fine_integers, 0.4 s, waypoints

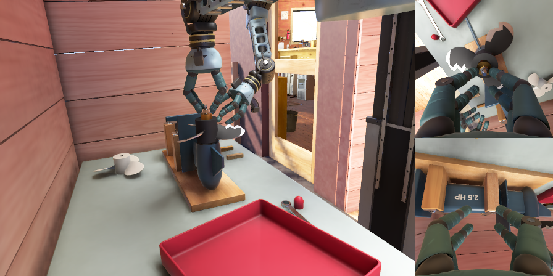R 318 -308 161, 80 17 -57, -21 98 0, 40, tips 19 -28 131, 19 28 131, -19 28 131, -19 -28 131. L 417 -121 235, 0 0 -100, 92 -40 0, 16, tips 18 16 131, 19 -16 131, -19 -16 131, -19 16 131. Base. Camera 605 536 355, -26 -92 -29, -96 29 -7
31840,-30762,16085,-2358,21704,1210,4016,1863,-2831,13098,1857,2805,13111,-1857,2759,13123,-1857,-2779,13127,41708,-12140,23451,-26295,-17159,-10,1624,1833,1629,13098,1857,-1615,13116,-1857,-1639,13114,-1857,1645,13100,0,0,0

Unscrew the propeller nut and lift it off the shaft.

31855,-30802,16060,-2356,21705,1206,4057,1863,-2828,13030,1857,2843,13117,-1857,2780,13129,-1857,-2768,13136,41185,-11744,23415,-28926,-12200,4,0,1835,1013,12944,1857,-650,12843,-1857,-689,12915,-1857,793,12901,7,-2,1
